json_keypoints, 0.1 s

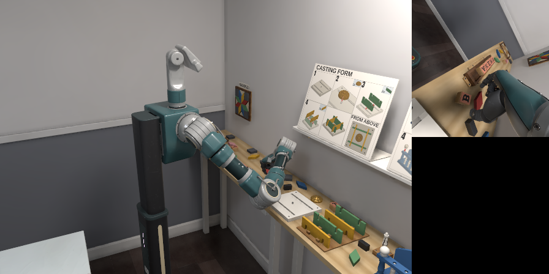R 508 -94 89, 23 3 -97, -13 99 0, 39, tips 15 10 124, 15 83 125, 6 44 74, -10 40 65, -21 39 58. Base. Camera -573 -1225 882, 49 79 -36, 84 -54 -2
{"arm": {"points": [480.7, -97.8, 205.6, 512.0, -123.5, 88.9, 504.6, -65.1, 88.9], "thumb": [14.8, 9.6, 124.1], "index": [14.7, 83.4, 124.8], "middle": [6.0, 43.6, 73.8], "ring": [-9.9, 40.0, 64.9], "little": [-21.0, 38.7, 58.4]}, "base": [0.0, 0.0, 0.000]}

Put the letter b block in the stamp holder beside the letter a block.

{"arm": {"points": [498.3, -93.5, 207.5, 505.2, -123.5, 87.9, 512.1, -65.1, 88.0], "thumb": [14.8, 10.4, 124.0], "index": [14.7, 82.9, 124.8], "middle": [5.8, 43.0, 73.7], "ring": [-9.9, 39.9, 66.2], "little": [-20.6, 38.7, 58.7]}, "base": [0.0, 0.1, 0.000]}
